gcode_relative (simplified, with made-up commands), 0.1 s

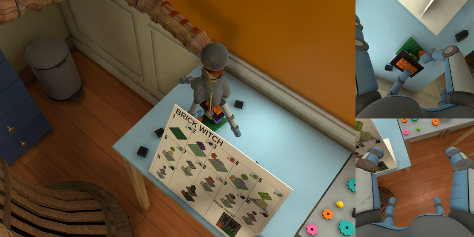R 646 -417 237, 49 9 -87, -36 -89 -29, 195, tips 0 -110 179, 109 0 179, 0 109 179, -109 0 179. L 697 180 101, -2 0 -100, -89 -46 2, 44, tips 0 32 163, 146 0 158, 0 -32 163, -146 0 158. Base. Camera 460 -470 1198, 10 50 -86, 97 -22 -2

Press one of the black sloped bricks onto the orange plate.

T2 G91 G1 X4.7 Y16.6 Z3.7 A0.9 B0.3 C1.5 S47.8
